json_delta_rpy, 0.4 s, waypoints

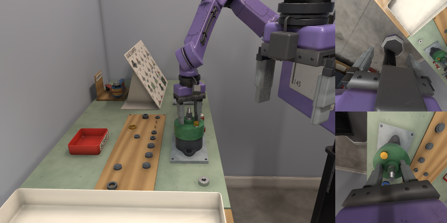R 441 -154 110, 0 0 -100, 98 21 0, 50. L 374 282 333, 0 0 -100, 38 -92 0, 94. Base. Camera 616 648 500, -11 -91 -41, -99 14 -3

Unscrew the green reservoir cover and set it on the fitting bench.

{"right": {"position": {"x": -0.2, "y": 0.1, "z": -0.1}, "rotation": {"roll": 0.0, "pitch": -0.1, "yaw": 1.3}, "grip": 0.29}, "left": {"position": {"x": 0.2, "y": 0.1, "z": 0.0}}}
